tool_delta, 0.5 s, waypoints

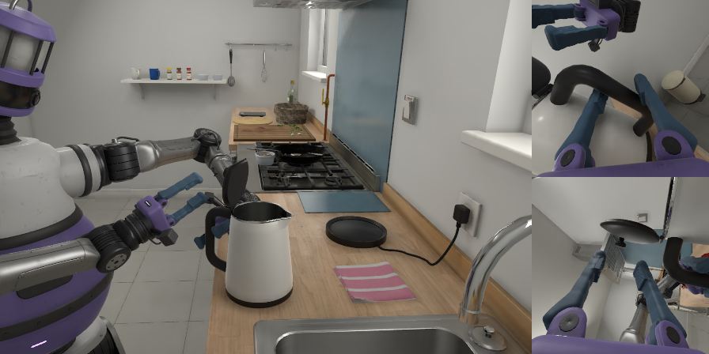R -144 288 784, 73 -37 57, 7 88 47, 46. L -127 422 834, -36 -2 -93, -74 61 27, 44. Camera 536, 0 31 95, 100 -1 0

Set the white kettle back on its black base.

R500500488500500500500 L528476500502501509496
